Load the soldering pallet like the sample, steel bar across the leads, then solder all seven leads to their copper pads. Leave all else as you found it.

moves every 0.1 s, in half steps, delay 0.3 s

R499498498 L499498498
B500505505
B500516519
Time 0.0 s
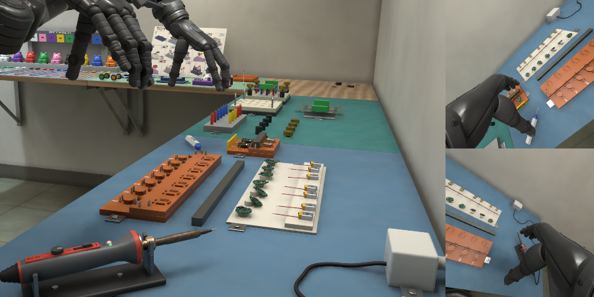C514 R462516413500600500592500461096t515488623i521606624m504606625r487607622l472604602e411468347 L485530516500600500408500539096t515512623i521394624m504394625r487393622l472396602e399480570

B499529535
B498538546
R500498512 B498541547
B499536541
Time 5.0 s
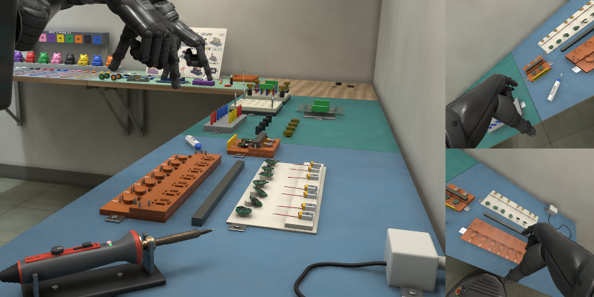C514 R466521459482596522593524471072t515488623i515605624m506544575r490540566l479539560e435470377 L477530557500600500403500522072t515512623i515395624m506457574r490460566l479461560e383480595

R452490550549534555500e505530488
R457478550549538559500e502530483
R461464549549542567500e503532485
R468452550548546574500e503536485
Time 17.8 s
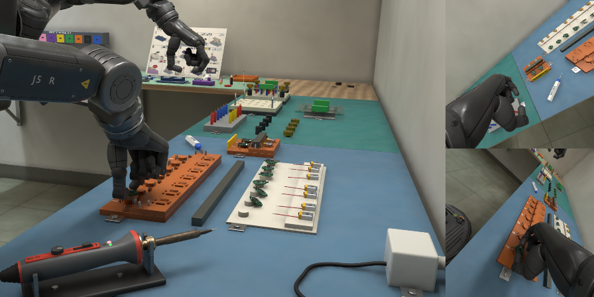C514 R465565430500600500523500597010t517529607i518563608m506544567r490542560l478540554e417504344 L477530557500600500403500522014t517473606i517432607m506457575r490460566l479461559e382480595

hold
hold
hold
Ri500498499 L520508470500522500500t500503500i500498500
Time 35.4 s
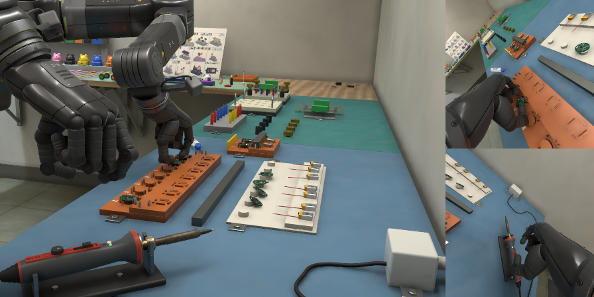C514 R464543376500600500597500478015t517526607i518568608m506543574r490540566l478539560e381494327 L478566483500600500456500410015t518474606i517432608m506456567r490459559l478460554e470494533

L551492490500588500500r500500502l500500502e481498564
L553494489500590500500e476500568
L552496487499590498500r500500502l500500502e474502568
L552496487497590499500e472506564
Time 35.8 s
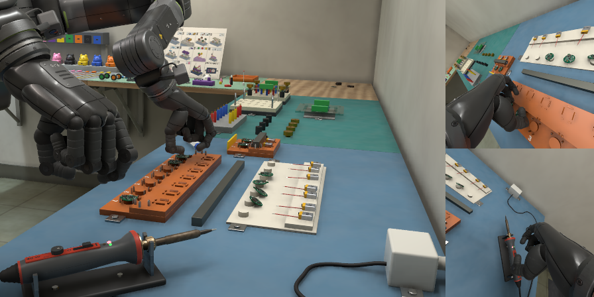C514 R463543376500600500597500478015t517526607i518568608m506543574r490540566l478539560e381494327 L486561481500600500420500440018t517476606i517430608m506456573r490459562l479462557e467485539

L552500487498590501500r500500502l500499501e473508559
L553500489497588499500r500501501e477506545
Re501492502 L549502489497584499500r500501501e485502527
L545504491497578499500r500501501e492500514
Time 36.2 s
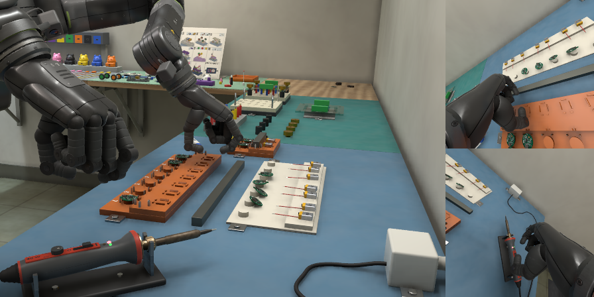C514 R463543376500600500597500478015t517526607i518568608m506543574r490540566l478539560e381494327 L497561478499600500400499498018t517476606i517430608m506456574r490459564l478462559e462486552

L541502491497568499500
L535504492497560499500
L534502490499556498500
L535504489499556498500e515552489
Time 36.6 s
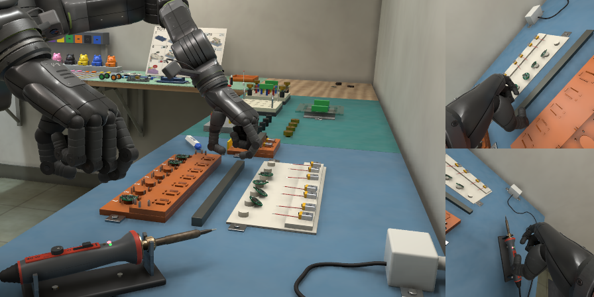C514 R464542376500600500597500478015t517526607i518568608m506543574r490540566l478539560e381493328 L507561476499600501416499555018t517476606i517430608m506456574r490460566l478461560e459486558

L535506489500560500500e517580486
L533510493500562500500e520590475
L535516492499562498500
L530522492497556499500
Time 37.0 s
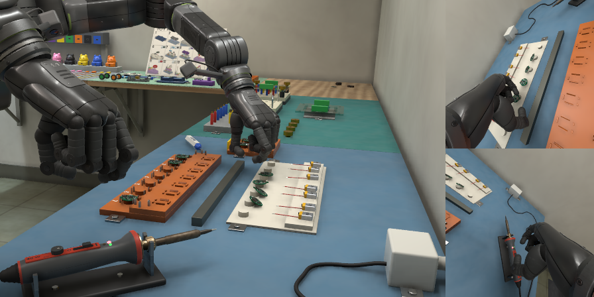C514 R464543376500600500597500478015t517526607i518568608m506543574r490540566l478539560e381493328 L514562473500600501445499583018t517476606i517430608m506456574r490460566l478461560e461490556

L518514495497536499500
L505504497499516498500
L498496501
L497496502
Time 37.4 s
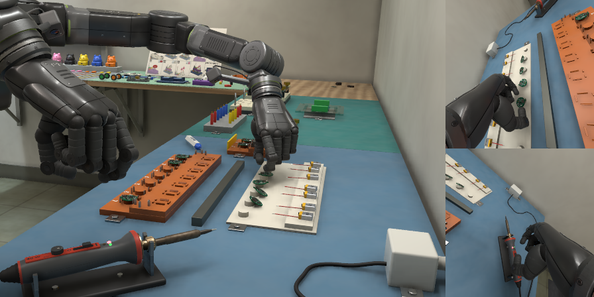C514 R464543376500600500597500478015t517526607i518568608m506543574r490540566l478539560e381493328 L522566472499600500482500598018t517476606i517430608m506456574r490460566l478461560e465505549

hold
hold
hold
hold
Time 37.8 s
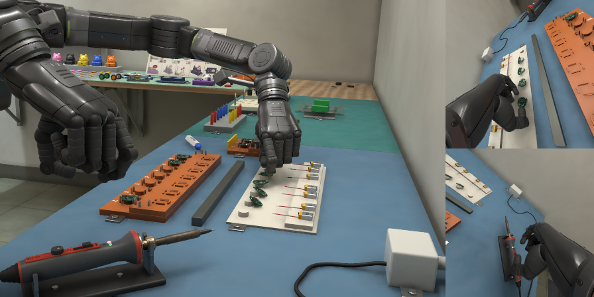C514 R463543376500600500597500478015t517526607i518568608m506543574r490540566l478539560e381493328 L522566471500600500489500599018t517476606i517430608m506456574r490460566l478461560e466507547

hold
L500504500
L502510499
L502510499
L500506500
L498502501
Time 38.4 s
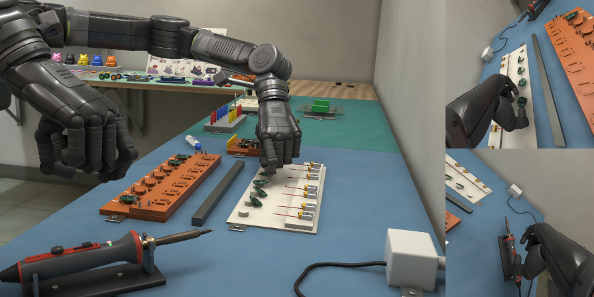C514 R464543376500600500597500478015t517526607i518568608m506543574r490540566l478539560e381493328 L523567471500600500489500599018t517476606i517430608m506456574r490460566l478461560e466507547

hold
hold
Lt500497500i500503500
Lt501495500i501505500
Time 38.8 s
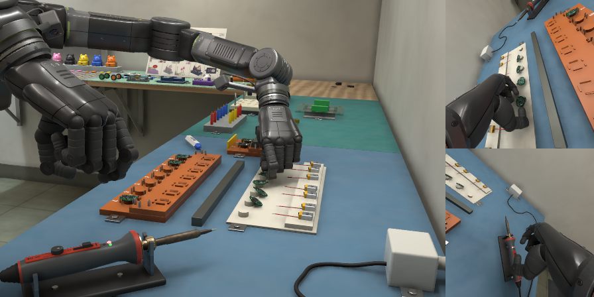C514 R464543376500600500597500478015t517526607i518568608m506543574r490540566l478539560e381493328 L523569471500600500489500599018t517476606i517430608m506456574r490460566l478461560e466508546

hold
Li501505500
Lt500498500i500505500
Lt500502500i500501500
Lt500500499i500502499m500500499r500500499l501500499
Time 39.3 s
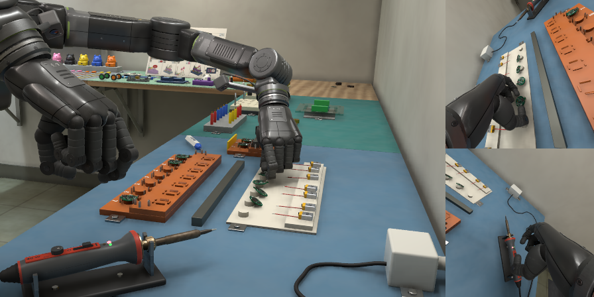C514 R464543376500600500597500478015t517526607i518568608m506543574r490540566l478539560e381493328 L523569471500600500489500599012t517472606i518434608m506456574r490460566l478461560e466508546

Lt500499498i500502498m500500497r500500497l501500497
Lt500496499i500504499
L498492501m500500497r500500497l500500497
L494484501m500500497r500500497l500500498
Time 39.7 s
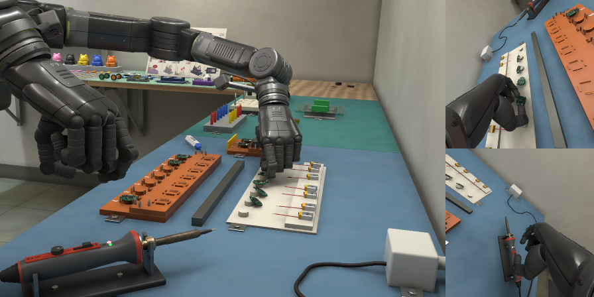C514 R464543376500600500597500478015t517526607i518568608m506543574r490540566l478539560e381493328 L523569471500600500489500599011t517473606i518437608m506456574r490460566l479461559e466508546

L474472503500506500500t500498499m500500497l500500498
L448460502500510500500i501504498m500500497r500499497l500499498
L420462504500516500500e482474545
L401474503500520500500m500499498l500499498e477476549
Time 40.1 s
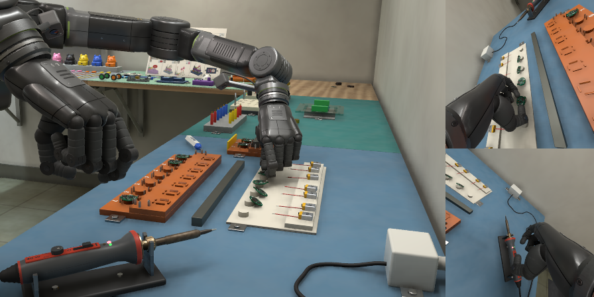C514 R464543376500600500597500478015t517526607i518568608m506543574r490540566l478539560e381493328 L523568471500600500489500599009t517471607i518437608m507456570r491460562l479461556e466507546

L390488504501522502500m500499498r499499499e475486549
L390494504501522502500e474494544
L390500504500522500500e476498539
L390508504500524500500e477500533
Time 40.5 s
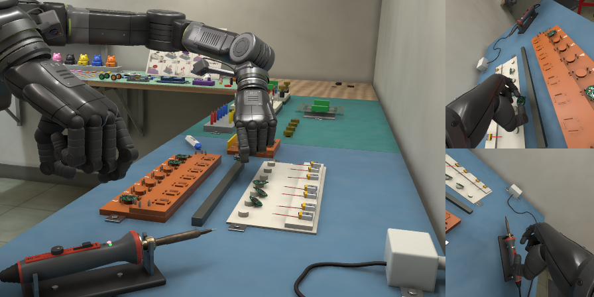C514 R463543376500600500597500478015t517526607i518568608m506543574r490540566l478539560e381493328 L508561472500600500500500600009t518471607i518437608m507456567r491459559l479460554e462503555

L399518504499522503500
L420524504499516503500
L451520502
L480508502500504500500
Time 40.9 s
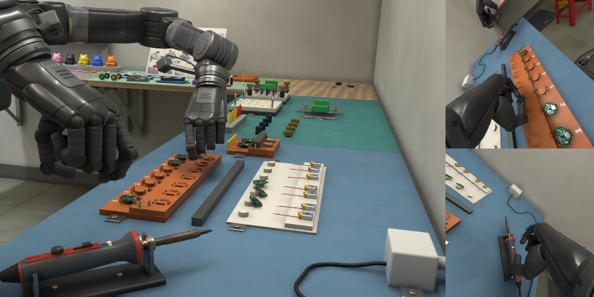C514 R464543376500600500597500478015t517526607i518568608m506543574r490540566l478539560e381493328 L486562472501600500515500599010t518471607i518437608m507455565r490459558l478459553e457502563

hold
hold
hold
hold
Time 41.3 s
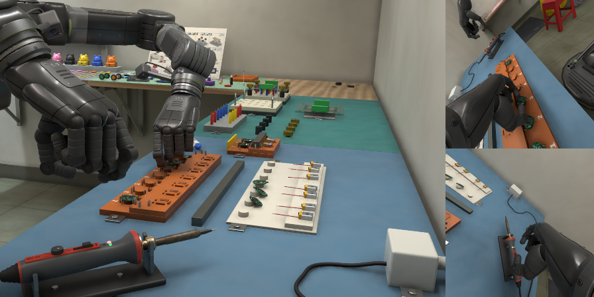C514 R464543376500600500597500478015t517526607i518568608m506543574r490540566l478539560e381493328 L475565472500600500523500597010t518471607i518437608m507455565r490459558l478459553e455504566

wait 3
L499502498500514500500
L501506497500526500500
L501508497500522500500
L500506500
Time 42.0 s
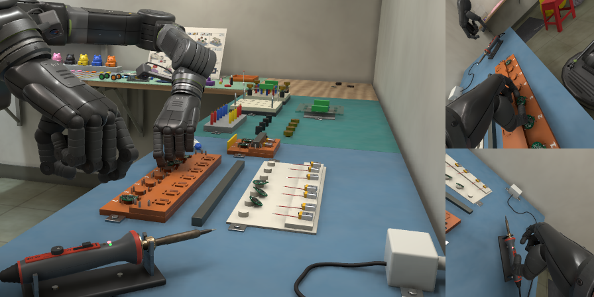C514 R464543376500600500597500478015t517526607i518568608m506543574r490540566l478539560e381493328 L475565473500600500524500597010t518471607i518437608m507455565r490459558l478459553e455504566

hold
L498500501
hold
hold
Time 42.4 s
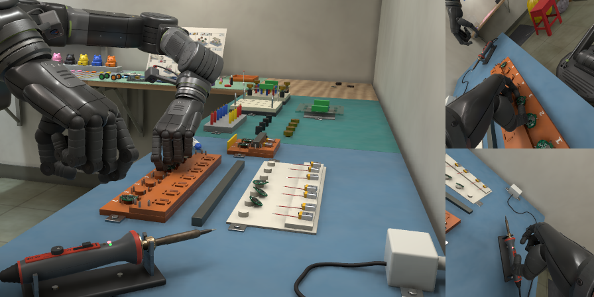C514 R464543376500600500597500478015t517526607i518568608m506543574r490540566l478539560e381493328 L476567472500600500535500594010t518471607i518437608m507455565r490459558l478459553e457505563

hold
Lt499499500i500502499
Lt499500500i500500501
Lt500501500i500499500
Lt500502500i500498500
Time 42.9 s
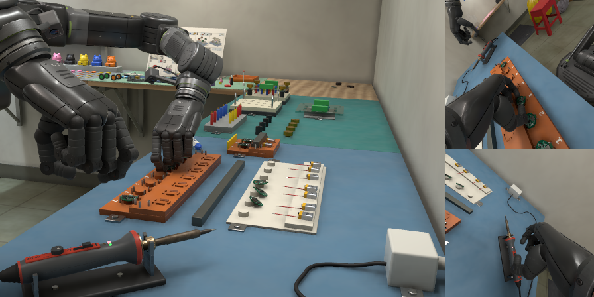C514 R464543376500600500597500478015t517526607i518568608m506543574r490540566l478539560e381493328 L476567472500600500535500594010t518471607i518437608m507455565r490459558l478459553e457506563

Lt500503500i500497500
Li499496500m500501503r500500502l500500502
Lm500501505l501502503
Li500499499m500500506l501502503
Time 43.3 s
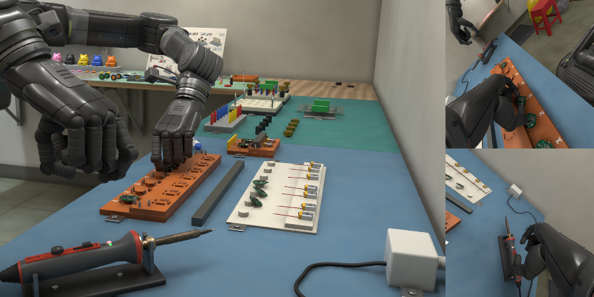C514 R464543376500600500597500478015t517526607i518568608m506543574r490540566l478539560e381493328 L476567472500600500535500594011t517472607i518436608m507455565r490459558l478459553e457506563

L498494501m500500504r500500502l501501503
L498488501m500500503l500500502
L506478499500488500500t500502500i500497500m500500502r500500502l500500502
L518470495500464500500m500500502r500500502l500500502e496474509
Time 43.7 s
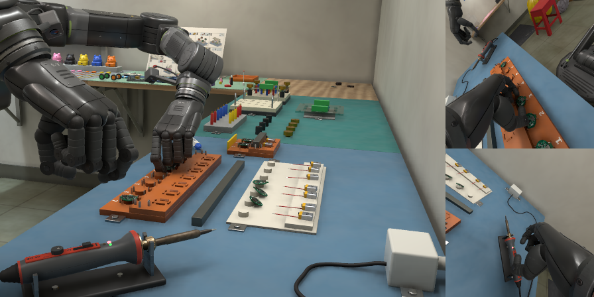C514 R464543376500600500597500478015t517526607i518568608m506543574r490540566l478539560e381493328 L476567472500600500535500594015t517474607i517432608m507456570r490459561l479461555e457506563

L532470491500440500500r500500502
L542476488500422500500r500500502l500500502
L545484486500414500500
L543490487499416498500r500501501
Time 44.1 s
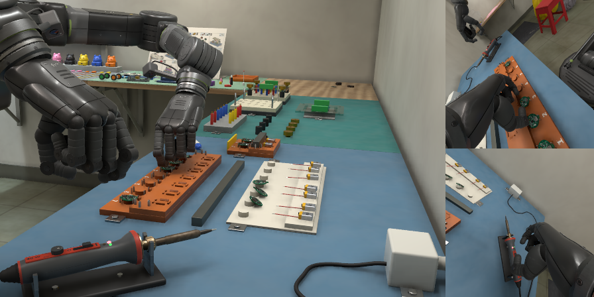C514 R464543376500600500597500478015t517526607i518568608m506543574r490540566l478539560e381493328 L477564471500600500525500597017t517476607i517430608m507456573r490459563l479461558e457503564

L541494486499416498500r500501501e508498486
L542496485500416500500e517510477
L545498486500412500500
L549500486500410500500
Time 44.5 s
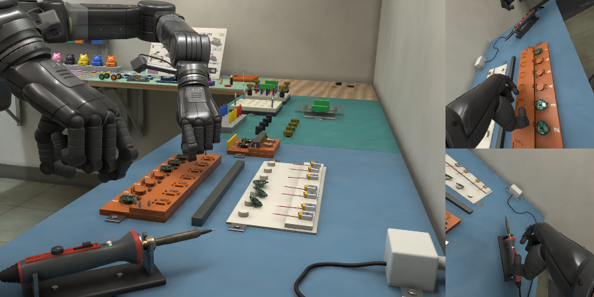C514 R464543376500600500597500478015t517526607i518568608m506543574r490540566l478539560e381493328 L486561469500600501470499595018t517476607i517430608m507456574r490459565l478461560e456498565

L550498483499406498500
L549502484501406497500e538508421
L547504485502406499500e539506410
L548506487502406499500e536506400
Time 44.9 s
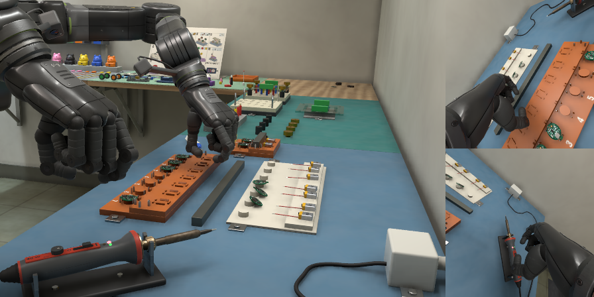C514 R464543376500600500597500478015t517526607i518568608m506543574r490540566l478539560e381493328 L496560466499600500421499562018t517476607i517430608m507456574r490460566l478461560e461500558

L548510487500404500500e531514396
L548510487500406500500e524508392
L545514486502410499500e517510392
L542518488502418499500e510516398
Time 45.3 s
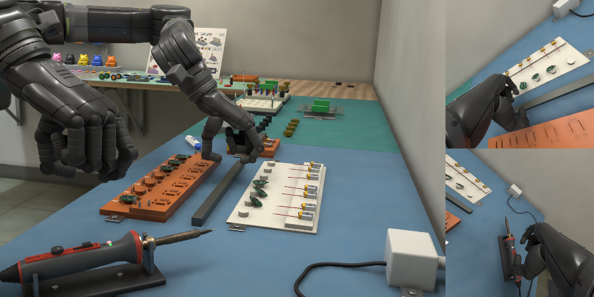C514 R464543376500600500597500478015t517526607i518568608m506543574r490540566l478539560e381493328 L506561463500600500400500501018t517476607i517430608m507456574r490460566l478461560e468501541

L532522491500434500500e503522416
L517514497500462500500
hold
hold
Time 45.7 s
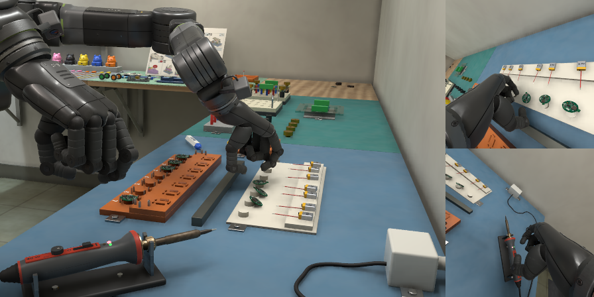C514 R464543376500600500597500478015t517526607i518568608m506543574r490540566l478539560e381493328 L516564460500600500418500442018t517476607i517430608m507456574r490460566l478461560e472504521

hold
L498500501500500500500
hold
hold
